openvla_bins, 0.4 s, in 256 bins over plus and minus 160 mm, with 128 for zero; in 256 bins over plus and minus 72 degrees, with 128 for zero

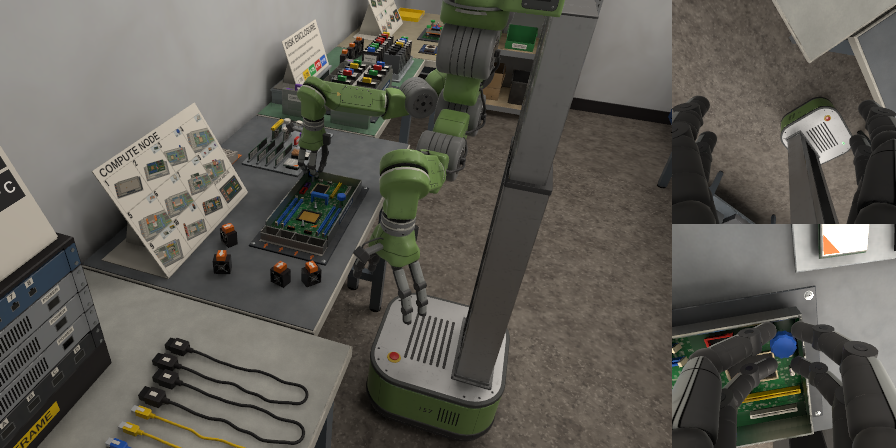R -70 -168 1623, -4 76 65, 44 -57 69, 13, tips 19 -14 146, 18 15 147, -18 14 147, -18 -14 146. L 100 126 1012, -4 81 58, -58 -49 65, 126, tips 18 74 147, 18 -74 147, -18 -74 147, -18 74 147. Base. Camera 863, 4 -81 -58

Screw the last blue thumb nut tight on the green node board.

128 128 128 131 61 71 15 128 131 128 128 124 128 128 125 128 128 131 128 128 128 128 128 128 128 255 128 128 128 128 128 128 128 128 128 128 128 128 128 128 128
